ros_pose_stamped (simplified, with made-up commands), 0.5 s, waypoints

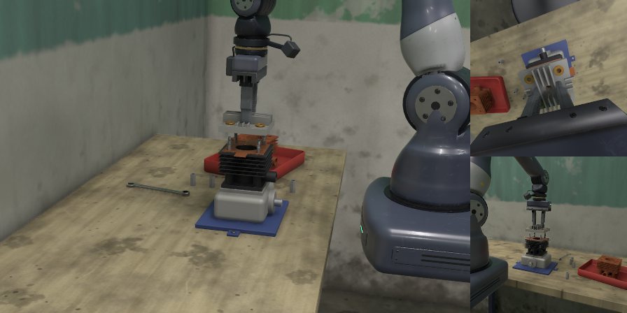R 410 -110 972, 1 0 -100, 3 100 0, 32. Base. Camera 203 1101 1238, 18 -94 -27, -98 -20 3
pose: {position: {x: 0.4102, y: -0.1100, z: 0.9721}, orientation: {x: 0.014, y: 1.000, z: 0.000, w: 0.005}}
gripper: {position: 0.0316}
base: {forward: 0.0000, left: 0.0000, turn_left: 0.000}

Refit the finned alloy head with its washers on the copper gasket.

pose: {position: {x: 0.4095, y: -0.1095, z: 0.9652}, orientation: {x: 0.009, y: 1.000, z: 0.000, w: 0.005}}
gripper: {position: 0.0004}
base: {forward: -0.0001, left: 0.0000, turn_left: 0.000}
